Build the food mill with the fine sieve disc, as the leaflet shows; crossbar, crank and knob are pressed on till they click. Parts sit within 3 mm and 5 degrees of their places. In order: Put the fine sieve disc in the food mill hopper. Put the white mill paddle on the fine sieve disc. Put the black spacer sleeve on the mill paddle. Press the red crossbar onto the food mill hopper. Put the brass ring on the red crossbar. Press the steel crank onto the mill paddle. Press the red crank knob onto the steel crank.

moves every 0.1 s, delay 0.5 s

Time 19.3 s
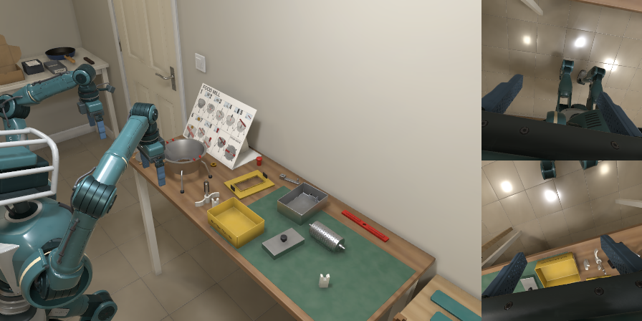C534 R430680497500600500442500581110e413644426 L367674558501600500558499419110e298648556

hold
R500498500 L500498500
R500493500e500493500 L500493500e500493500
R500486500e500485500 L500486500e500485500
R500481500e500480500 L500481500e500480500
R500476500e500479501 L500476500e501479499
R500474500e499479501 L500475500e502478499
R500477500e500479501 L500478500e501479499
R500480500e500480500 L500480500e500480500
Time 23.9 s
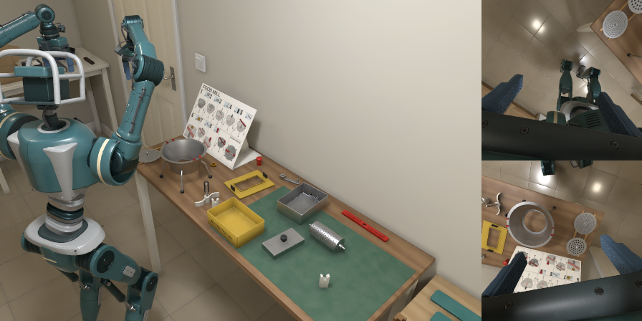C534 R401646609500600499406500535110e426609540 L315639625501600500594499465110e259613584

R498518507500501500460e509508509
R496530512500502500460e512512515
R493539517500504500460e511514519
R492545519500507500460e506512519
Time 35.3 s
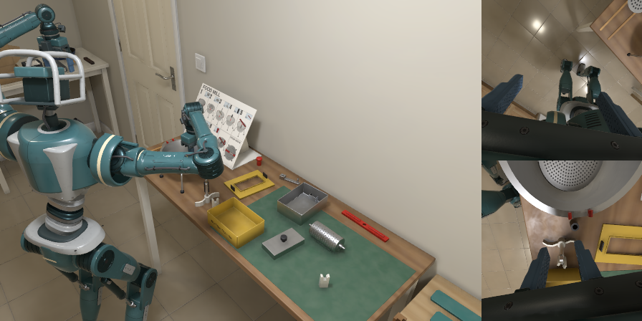C534 R456715569500600501568500573038e474669498 L315639625501600500593499464110e259613584

hold
R500500500500500500500
hold
R502504500500500500483
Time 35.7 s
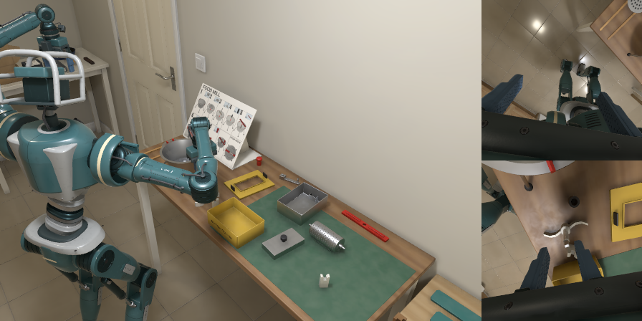C534 R462724558500600500584500555038e470683485 L315639625501600500593499464110e259613584

R506510500e499498497
R508517500e499496496
R505523500e498500496
R502526500
R501527501
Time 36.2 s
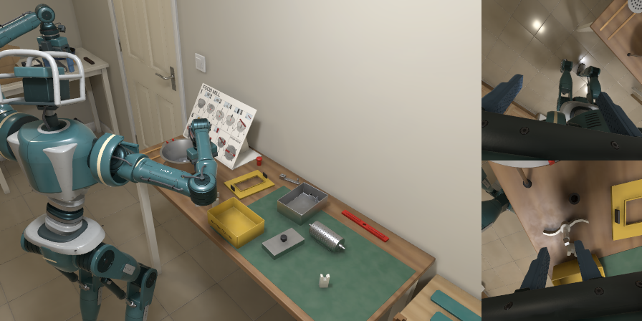C534 R462724558500600500584500555038e470684484 L315639625501600500593499464110e259613584

R500526500
R500518500
R499510500
R500504500
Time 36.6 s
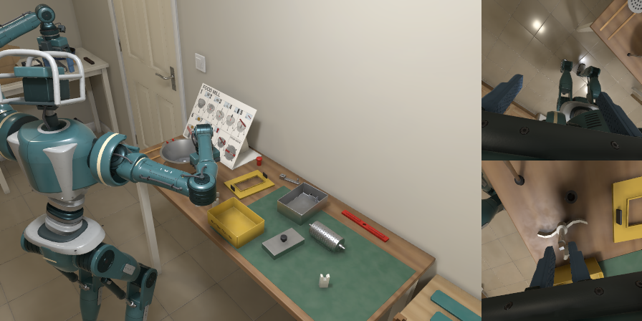C534 R465732558500600500583500555021e470683483 L315639625501600500593499464110e259613584

R500501500
hold
hold
R500500500500500500479
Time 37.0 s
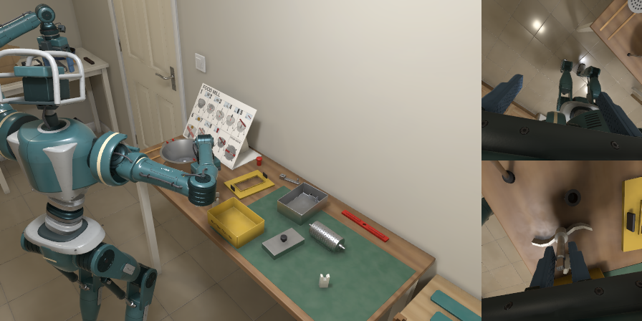C534 R465741558500600500583500555021e470683483 L315639625501600500593499464110e259613584

hold
hold
hold
R500494500
R500485500
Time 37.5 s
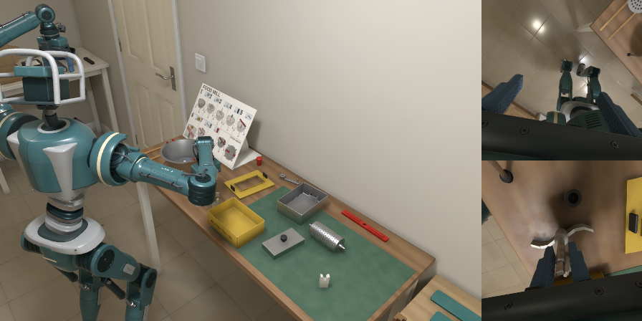C534 R465743558500600500583500555021e470683483 L315639625501600500593499464110e259613584

R500472500500501500500
R499459501500503500500
R499451504500508500500
R498449509500516500500
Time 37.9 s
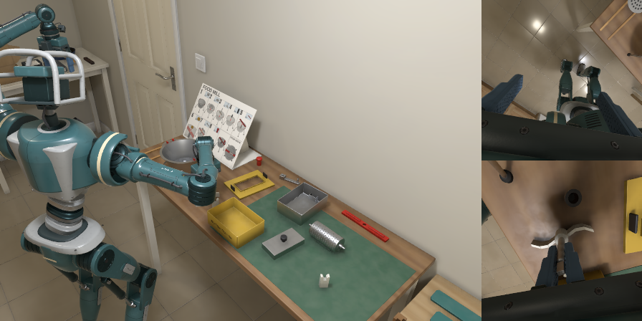C534 R465742558500600500583500555011e470683483 L315639625501600500593499464110e259613584

R496450516499526500500
R493454523499534500500
R491459530500538500500
R488466536500539500500
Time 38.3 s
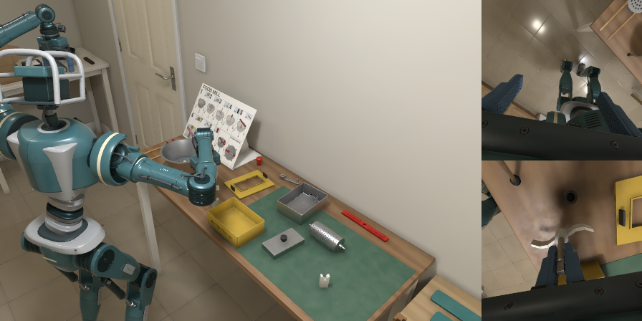C534 R465728558500600501585500552011e470682484 L315639625501600500593499464110e259613584

R485474542500540500500
R483481546500540500500
R480489546501539500500
R476496546501539499500
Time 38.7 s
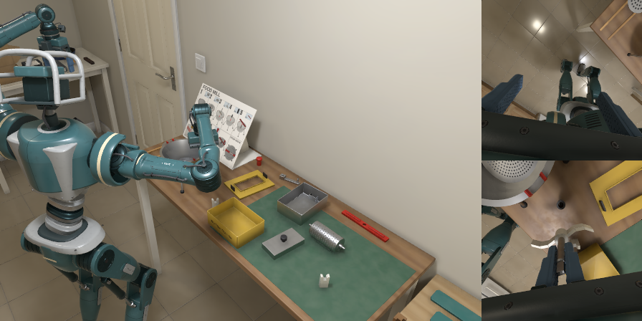C534 R463707566500600500599500512011e474671497 L315639625501600500593499464110e259613584

R472503541500534500500e489480541
R468509533500525500500e488484535
R470511520501516500500e491491524
R476510505501508500500
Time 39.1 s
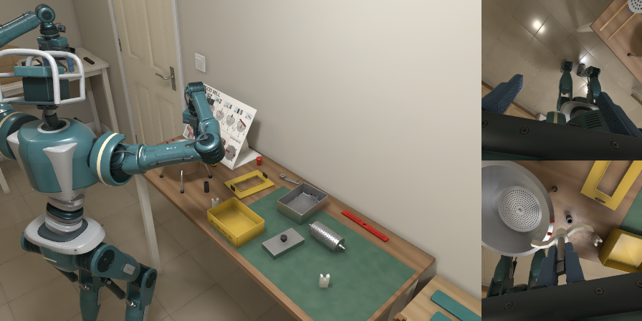C534 R456696585500600499589500454011e474658517 L315639625501600500593499464110e259613584

R485507497
hold
hold
hold
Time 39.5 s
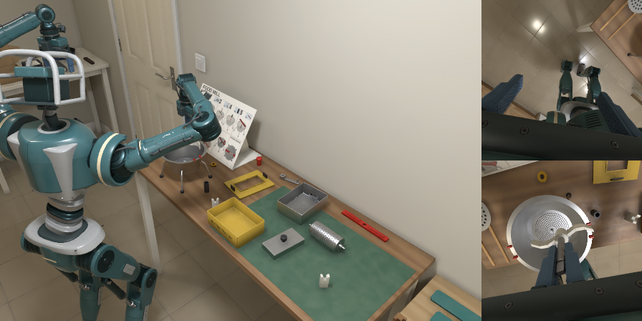C534 R445698600500600499562499422011e470652530 L315639625501600500593499464110e259613584

R499508500500501500500
R497516500
R498525500
R498530500
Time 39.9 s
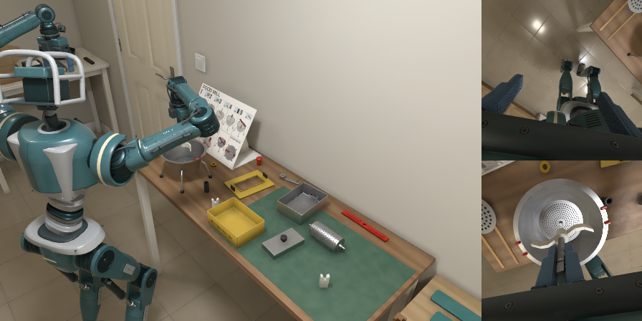C534 R437701601500600500556500417011e469651533 L315639625501600500593499464110e259613584

R499530500
R500528500
R500521500
R500514500
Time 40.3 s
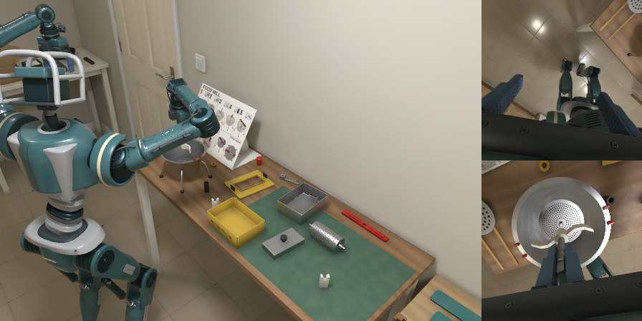C534 R437704602500600500556500417011e470652534 L315639625501600500593499464110e259613584

R500511500e500500501
R500512500
R500511500
R500510500
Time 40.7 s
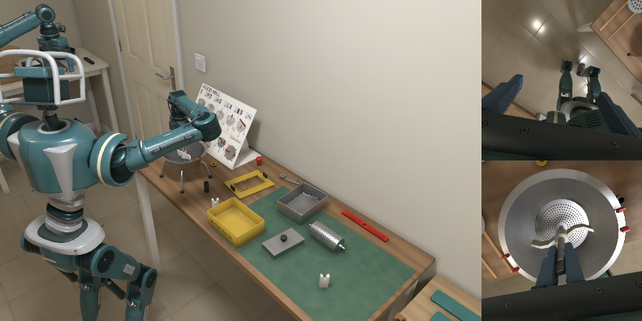C534 R436719602500600500556500417011e471658535 L315639625501600500593499464110e259613584

R500505500
hold
hold
R500500500500500500513
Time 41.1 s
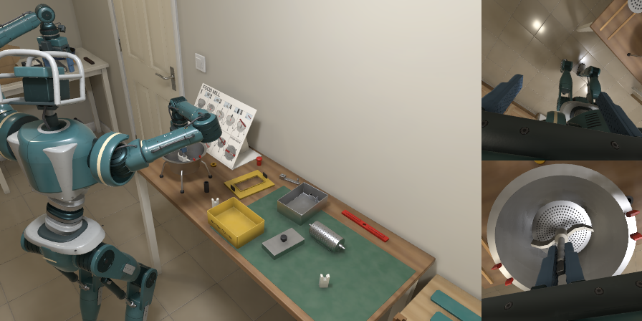C534 R436724602500600500556500417011e471658536 L315639625501600500593499464110e259613584

hold
hold
hold
R500494500
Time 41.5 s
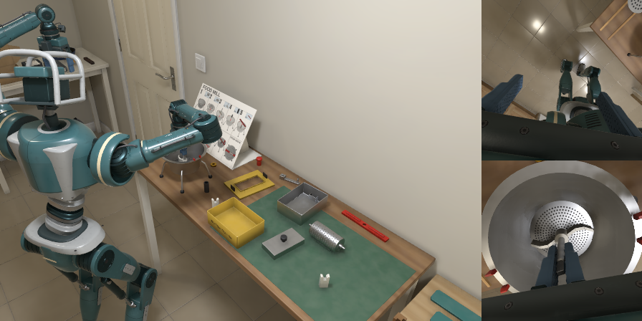C534 R436726602500600500556500417011e471659536 L315639625501600500593499464110e259613584

R500484500
R500471500
R500458500
R501453500
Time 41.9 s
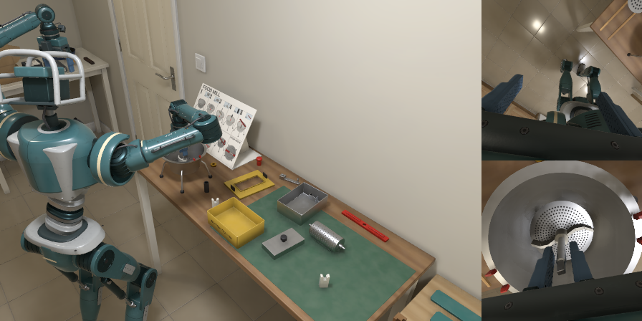C534 R436726602500600500556500417024e471659536 L315639625501600500593499464110e259613584

R503458500500501500500
R514466499500504500520e498488492
R531475498501509501500
R544486496502516503500
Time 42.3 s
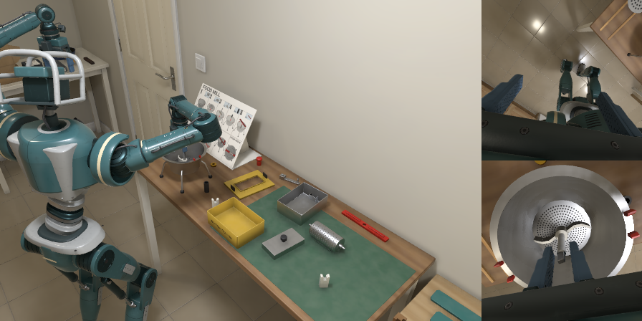C534 R437716602500600500556500417024e471655534 L315639625501600500593499464110e259613584

R551498494502524505500
R549510490502529507500
R544521485501531507500
R536532480501532507500
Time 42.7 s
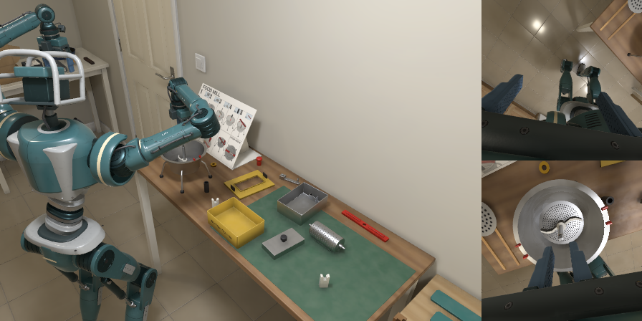C534 R441699601500600501552501415031e470651530 L315639625501600500593499464110e259613584

R524540477501532508500
R511544474500531509500
R500546473499531509500
R492545475498526508500
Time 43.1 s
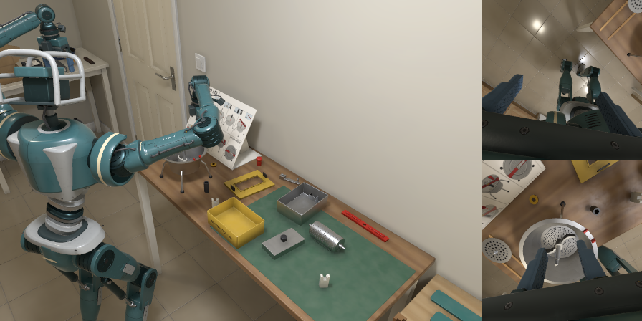C534 R460699599493600505523506403044e473656522 L315639625501600500593499464110e259613584

R487544476498520506500
R486536480499513504500
R488525484499506502500
R492515491500502501500
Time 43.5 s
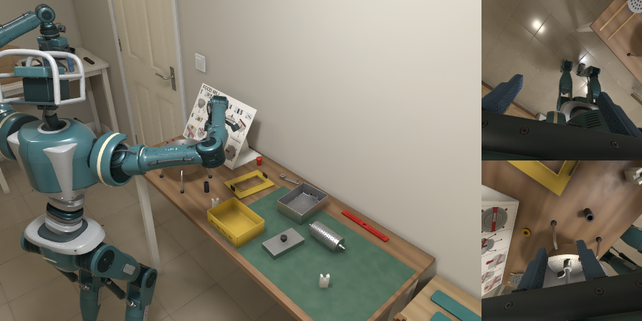C534 R471715588485598511473506404044e476667508 L315639625501600500593499464110e259613584

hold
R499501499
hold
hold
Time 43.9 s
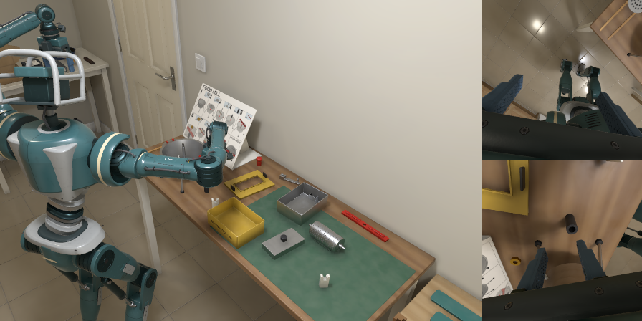C534 R466734578479597514444501417044e474676495 L315639625501600500593499464110e259613584

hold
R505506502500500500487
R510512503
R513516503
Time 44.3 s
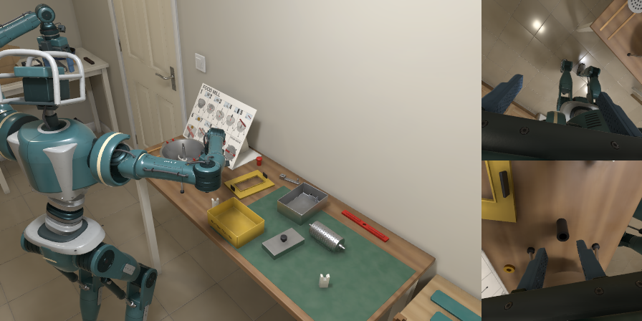C534 R464738576479597515443500418044e473677493 L315639625501600500593499464110e259613584

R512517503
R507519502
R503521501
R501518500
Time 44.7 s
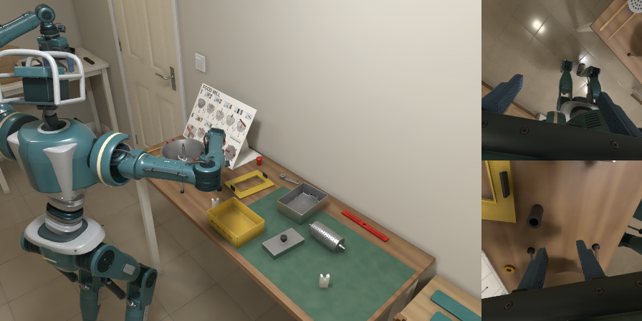C534 R465739576479597515443500418034e474677494 L315639625501600500593499464110e259613584

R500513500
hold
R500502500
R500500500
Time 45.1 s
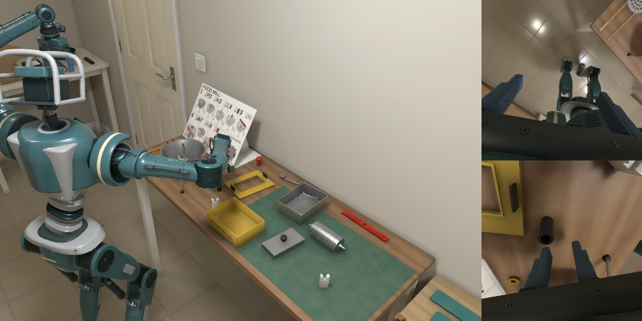C534 R469746577479597515443500418031e474677496 L315639625501600500593499464110e259613584

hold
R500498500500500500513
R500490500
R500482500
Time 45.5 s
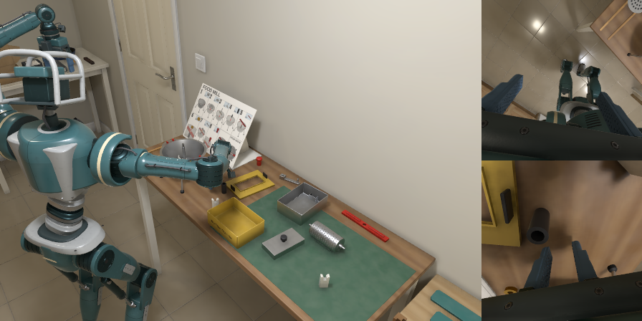C534 R469752577479597515443500418031e475677497 L315639625501600500593499464110e259613584

R500475500500499500500
R501471500500496499500
R504472499500486494500
R507477497500474490500
R512483496499468489500
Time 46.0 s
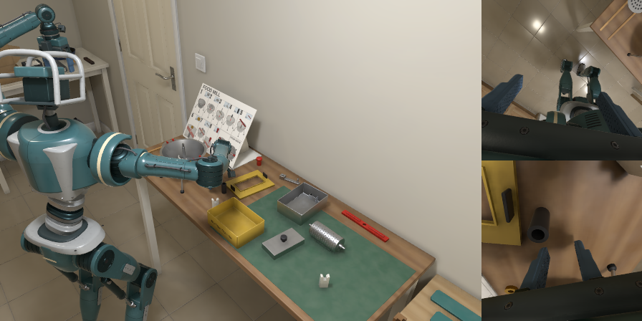C534 R469750577479597515443500418043e474677497 L315639625501600500593499464110e259613584

R517488495498465488500
R520496495497465489500
R520504495496467490500
R515511496497476493500
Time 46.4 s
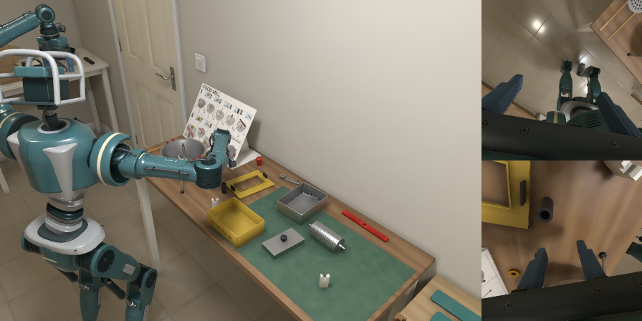C534 R471737577483598512456503410044e474676495 L315639625501600500593499464110e259613584

R508513498498486496500
R503508499499494498500
hold
hold
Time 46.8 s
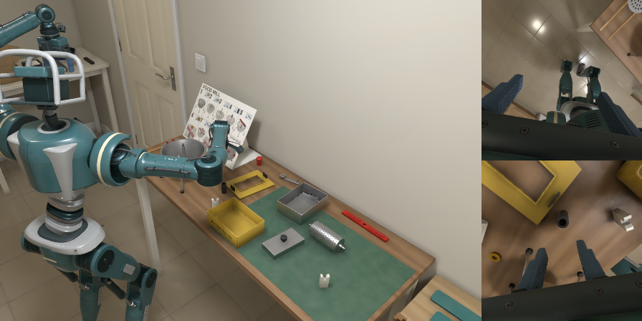C534 R478734574495600503507503400044e475675498 L315639625501600500593499464110e259613584

R500510499500500501487
R500520499
R500527500
R500528500
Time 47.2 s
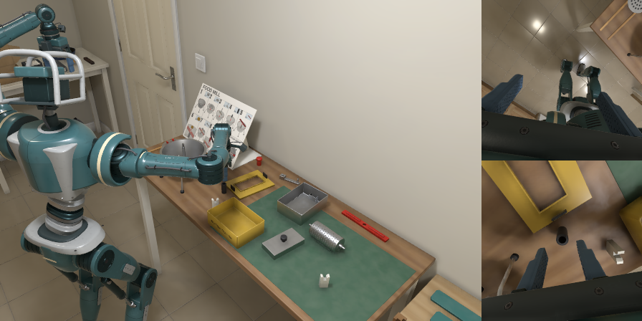C534 R481738574500600500526500403044e475675499 L315639625501600500593499464110e259613584

R500522500
R500515500
R500508500
hold
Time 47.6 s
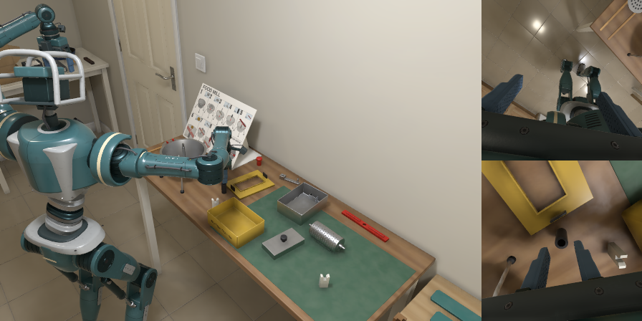C534 R481743573500600500526500403031e475676500 L315639625501600500593499464110e259613584

hold
hold
R500500500500500500469
hold
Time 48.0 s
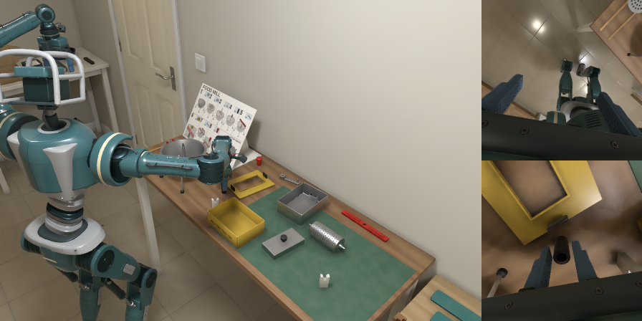C534 R481752573500600500526500403031e475677501 L315639625501600500593499464110e259613584

hold
hold
R500494501
R500485501
